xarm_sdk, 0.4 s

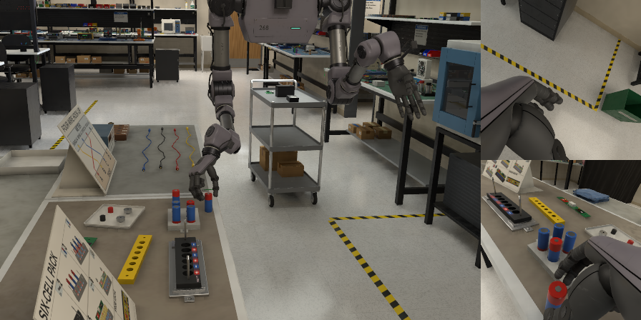R 417 -300 59, 36 21 -91, 50 -86 0, 41, tips 15 19 125, 23 75 125, 5 75 126, -11 40 66, -27 38 60. L 526 349 388, 81 -4 -59, 45 -61 66, 96, tips 15 12 123, 26 -105 124, 5 -106 125, -16 -106 122, -40 -102 103. Base. Camera 2049 -423 672, -95 13 -29, 13 99 2
right.set_servo_cartesian([417.0, -299.8, 59.4, -179.7, -24.6, 30.0])
right.set_gripper_position(367)
right.move_thumb(14.6, 18.8, 124.6)
right.move_index(23.1, 75.4, 125.3)
right.move_middle(5.0, 75.0, 125.5)
right.move_ring(-11.3, 40.3, 65.8)
right.move_little(-27.1, 37.9, 59.7)
left.set_servo_cartesian([525.9, 349.2, 388.4, 131.7, -28.4, 64.5])
left.set_gripper_position(850)
left.move_thumb(15.0, 12.0, 123.1)
left.move_index(25.9, -105.4, 124.4)
left.move_middle(5.0, -106.2, 125.3)
left.move_ring(-16.1, -106.4, 121.7)
left.move_little(-39.7, -102.0, 103.2)
base.move(0.0, 0.0, 0.0)

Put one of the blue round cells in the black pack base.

right.set_servo_cartesian([416.9, -299.7, 59.4, -179.7, -24.6, 30.0])
right.set_gripper_position(168)
right.move_thumb(14.7, 30.6, 124.6)
right.move_index(21.8, 63.2, 125.3)
right.move_middle(5.0, 63.7, 125.5)
right.move_ring(-11.2, 40.1, 65.5)
right.move_little(-27.0, 37.8, 59.0)
left.move_thumb(15.0, 11.9, 123.1)
